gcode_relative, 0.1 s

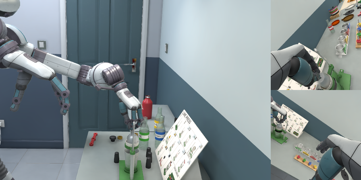R 432 -542 445, 0 0 -100, 100 0 0, 119, tips 21 -14 152, 30 130 154, 6 130 155. L 726 -168 238, 11 -1 -99, -71 70 -8, 0, tips 23 -51 152, 30 -65 153, 5 -66 155. Base. Camera 658 -1318 702, 7 97 -25, 100 -6 4

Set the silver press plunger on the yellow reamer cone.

T2 M100 (thumb) -0.4 1.4 0.6
T2 M100 (index) 0.2 -1.7 0.3
T2 M100 (middle) 0.0 -1.0 0.1
